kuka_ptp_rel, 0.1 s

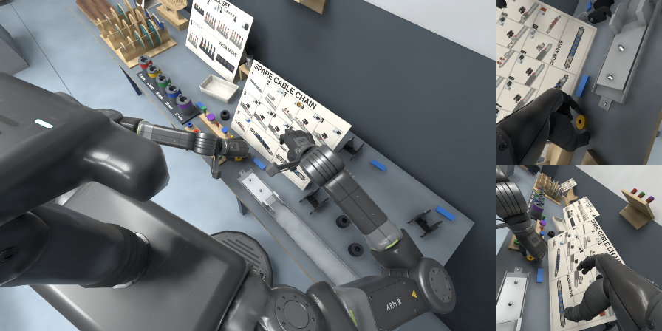R joints 52 45 -55 129 47 -70 32, 409 -79 208, 14 11 -98, 76 63 17, 76, tips 15 1 124, 24 92 126, 7 92 125, -10 41 66, -22 39 60. L joints 50 46 -84 113 25 -51 27, 415 116 15, 20 17 -97, -64 76 0, 26, tips 15 -19 124, 15 -74 125, 6 -44 74, -10 -40 66, -22 -39 60. Torso joints 396. Base. Camera 48 -164 817, 39 25 -88, 49 -87 -3

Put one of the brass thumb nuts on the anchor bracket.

R: GRIP(76.6)
L: SET_index({index_x -1.0, index_y -0.3, index_z 1.3})
